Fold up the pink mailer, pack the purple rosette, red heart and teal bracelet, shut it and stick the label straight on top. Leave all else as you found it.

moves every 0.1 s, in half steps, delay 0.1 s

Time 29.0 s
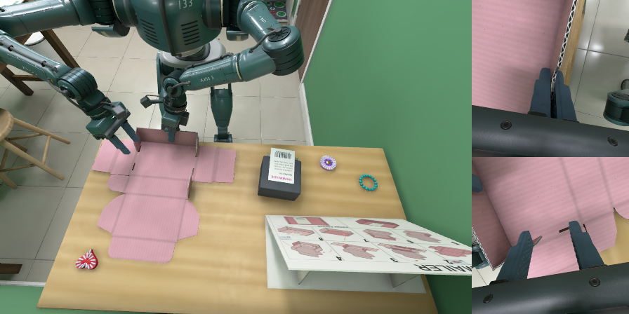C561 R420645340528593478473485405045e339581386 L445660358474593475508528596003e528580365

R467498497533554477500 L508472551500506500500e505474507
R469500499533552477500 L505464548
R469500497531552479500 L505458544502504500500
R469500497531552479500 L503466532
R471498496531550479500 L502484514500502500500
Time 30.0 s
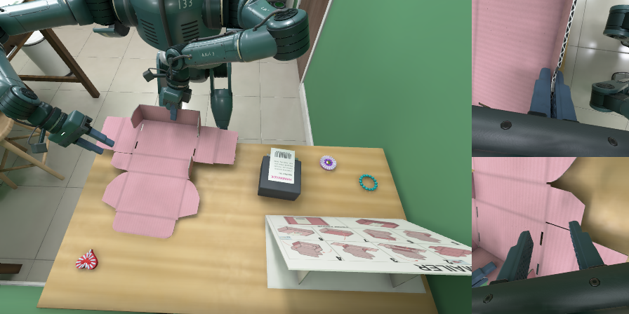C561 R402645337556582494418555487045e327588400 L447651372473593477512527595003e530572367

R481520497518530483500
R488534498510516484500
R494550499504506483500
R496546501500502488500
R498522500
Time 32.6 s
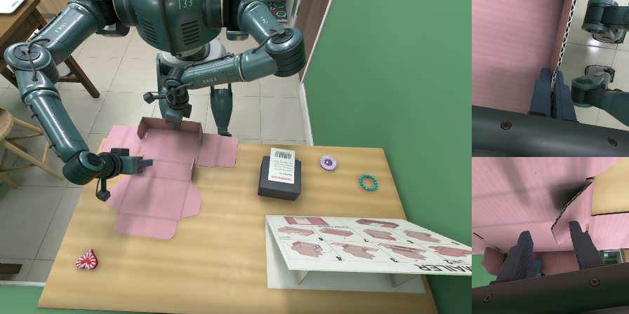C561 R428658333520582553402515513045e378593364 L447662371476597500512503599003e530581365

R488504500501500504500
R464484505499500508485e478476503 Le500502500
R437486512500500516500e464468505
R423498516503500522477e463476510
R441514513502500516500
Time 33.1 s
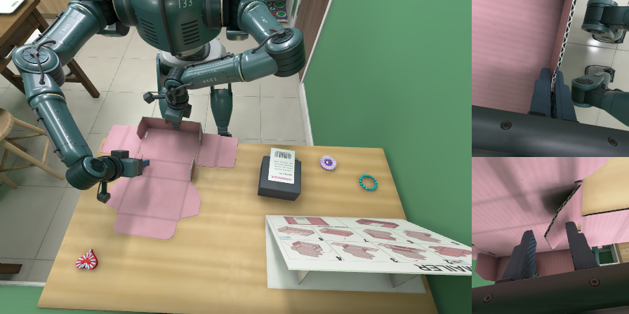C561 R423659334513582556401507513033e378592364 L447662371476597500512503599003e530581365

R471520506501500506477
R490516501500500500500
hold
hold
R498502498498500500500
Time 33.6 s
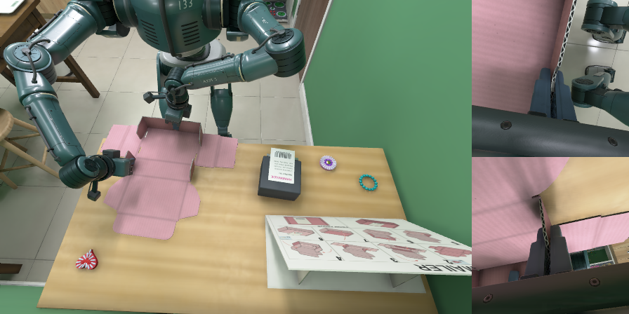C561 R415662336508582557401500513003e374592365 L447662371476597500513504599003e530581365

R499500496486500502500 L501502496502500500500
R501496492470500504500 L500502490504500499500
R502492486455498507500 L501502480504498499500
R505490479441496509500 L502502471
R506490473430496509500e462428528 L504500463500496500500
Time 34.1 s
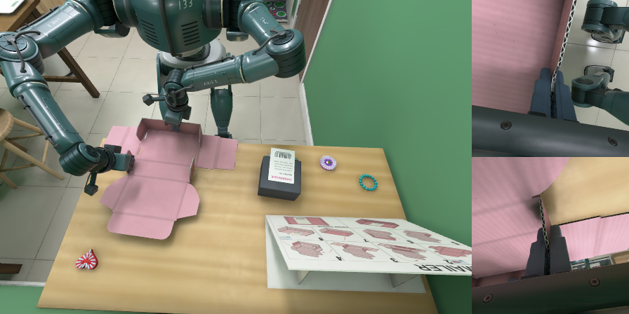C561 R415661334505591540401500512003e368585368 L447662369476597501512502599003e530582365

R507492467427494509500e472430529 L503500455500494500500
R507494465427494509500e479450523 L503500451500492500500
R507496467426494507500e484472517 L502500449
R507500469428494507500e497486507 L503502451498492500500
R506502471432494508500e506500497 L501502453
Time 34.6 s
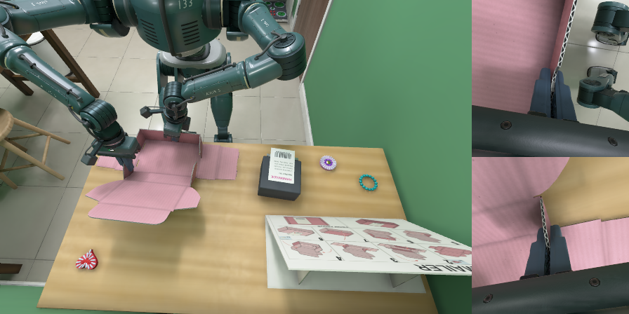C561 R417659326498596474400500509003e360571374 L447662357476597502510500600003e531583365

R505504479438494507500e497532490 L500502462496492501500
R506508485444494504500e486564488 L501502469
R503508495454496503500e484574490 L501502480
R501508506462500504500e489570492
R501512508468500503500e491570495
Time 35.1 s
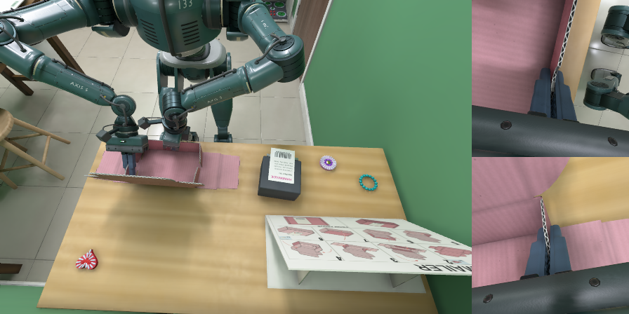C561 R419660321497568427400501505003e358581372 L448662349476597501506500600003e531585364

R501514506474500502500
R501514504484500502500
L497502494
hold
hold
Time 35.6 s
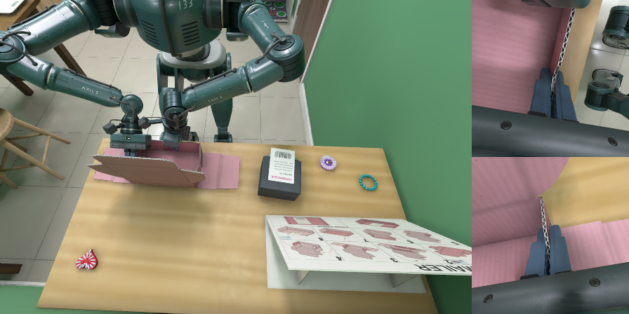C561 R419659322496556417400501505003e357589372 L448662349476597500506501600003e531585365

L497502494500496500517
L497500494
hold
L498500500498500500500
L508478501
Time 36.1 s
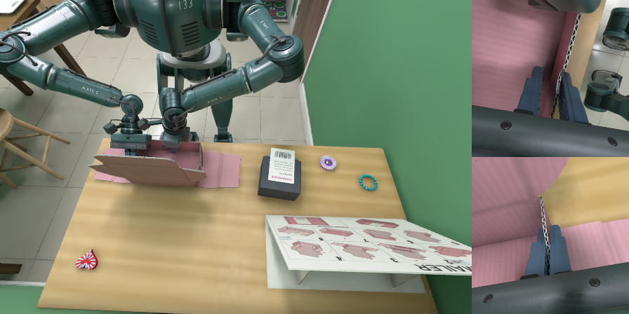C561 R419659322497555417400501504002e357589372 L448662348476597500504501600020e531585364

L528436500e531458518
L546418495504492501480
L555432492510478502500
R496520503 L562458484517462506500
L569476477520450509500
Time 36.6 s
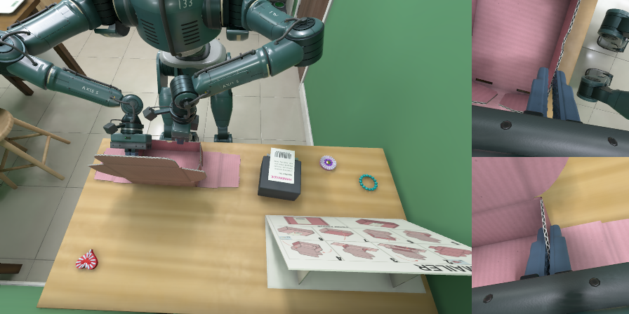C561 R419659322497555417400501504002e357589372 L458647347474597501493497600003e540578370

L575488474522444511500
L575490474524440513500e561508541
L573490475526440510500
L575488473524442511500
L575492473524442511500
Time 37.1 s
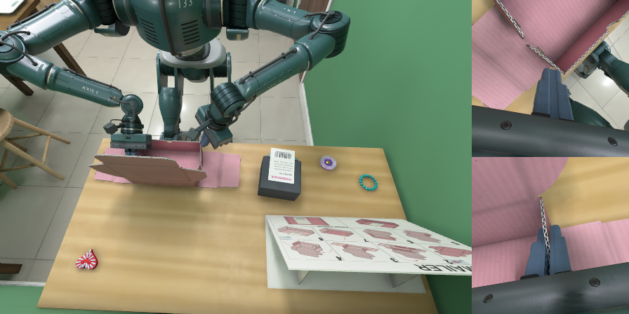C561 R419659322498555417400501504002e357589372 L478643340462593505444473578000e557580380

L575492473526442512500
L574496471528442514500e534510537
L570504471528446514500
R494518503491502495500 L567512472529448516500
R490518503491504479500 L567520472531450520500
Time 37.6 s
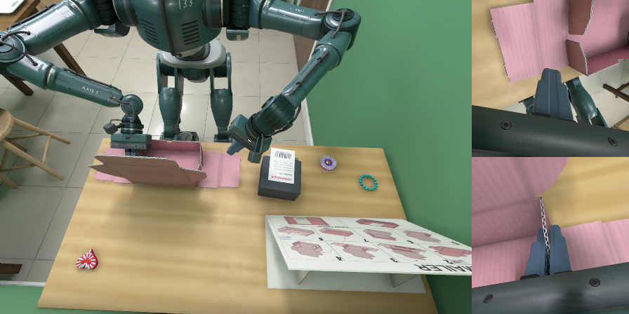C561 R419659322498555417400502504002e357589372 L498642332449586504419450530000e568584391

R486520504491504467500 L547524477525462518500
R486520504490504459500 L516524487512482512500
R488520504491502467500e461536526 L485520496501496508500
R492520503492502485500 L460512500499500506500
R498520502494504503500 L448508502501502504500
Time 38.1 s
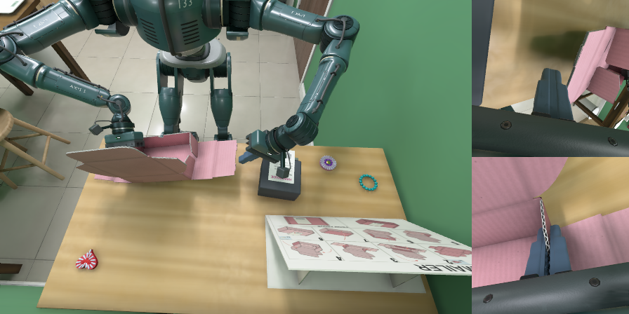C561 R417659322513552416405531504003e346594379 L504647329437578503423437503000e571589394

R500520502494504515500 L446506502
R502516500494504525500 L452504501500500498500
R504516499493502533500 L452502503499500494500e483486480
R504516499493502533500e541522474 L454498501497500490500e481476481
R504516499494502527500e532530481 L447488500494502489500
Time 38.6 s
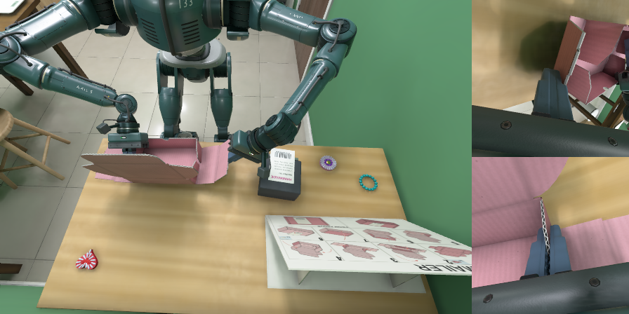C561 R418660322503555416401512505003e351592375 L493648329439579502421439503000e567588389

R502518498493500519500e528522484 L443482498489500483514
R498518498491500509500e515518492 L443480495482498476500
L444482490479498469526
R496518501 L447490486478496461500
L451502485475492457524
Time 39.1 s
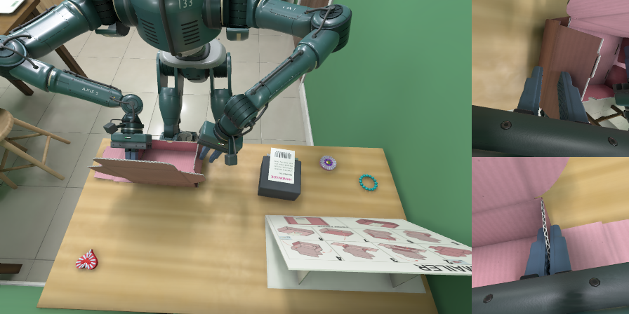C561 R419660322497555417400501505003e355593373 L477643328458590491409459510024e558577382

L455514485473490458500
L463526483474488459522
L475538484476488463500e408480465
L484550486478490475504e437512469
L490560487480494489500e474540474
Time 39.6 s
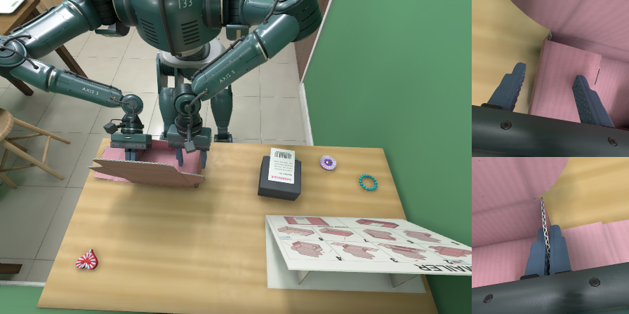C561 R419660322496555417400501505002e355593373 L468649325496594466400498506057e533563372

L498560488484498498489e495550479
L506556489488500500500e506548485
L513544492492500499483e509540491
L515532494494498501500
L516520496494498501479
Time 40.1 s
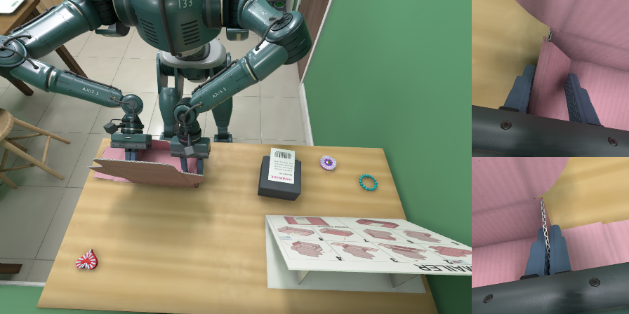C561 R419660322497555417400501505002e355593373 L467661322497589454400500506035e530574367

L517516495491498497500e514518500
L516510496490498498490e512518500
L510508497490496498490
L510508497493496497490
L508508497497498496490
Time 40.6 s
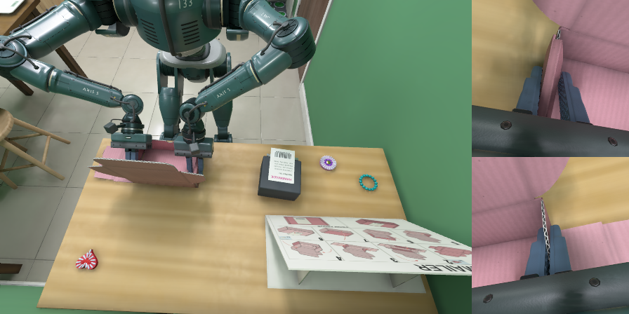C561 R419660322497555416400501505002e355593373 L469662322496584446400499506020e534577367

L506508497499496496491
L506508497500496498500
L504506497
hold
hold
hold
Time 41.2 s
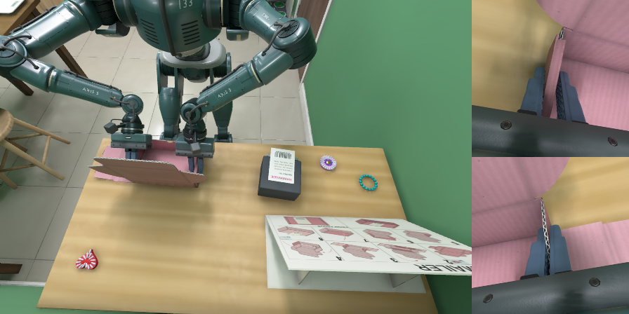C561 R419660322497555416400501505003e355593373 L470663322496584446400499506015e534577367

L504506497499496496490
hold
L502506498500498498500
L500506498500498498497
hold
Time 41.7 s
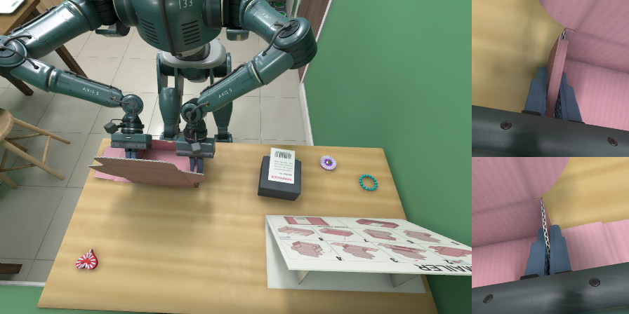C561 R419660322497555417400501505003e355593373 L470663322496584446400499506010e535577367

R498514500496500503520 L500508498491496497500
R498506500502500502500 L502512498475496498500
R498502500504502501500 L502518498469498499500e501544492
R496502499500502502500 L500526500478496499496e503552491
R497484505 L502532502490496498510e499544492
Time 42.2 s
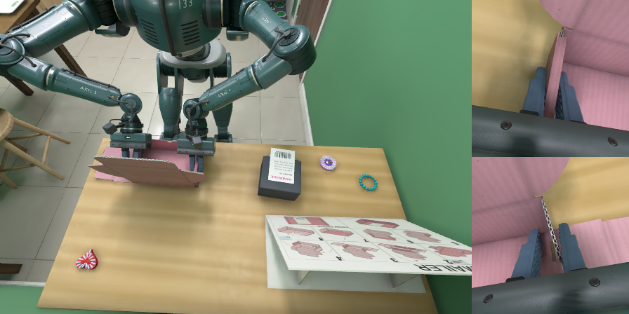C561 R419660323497559419400501505023e355592373 L470663321495575434400499506013e535581367

R499450522 L502538502e491540491
R495430531506500497478 L503542504e491530491
R482442527519498491500
R468464519534494485500 L505540503
R457482513547490479500 L505540503493496497490
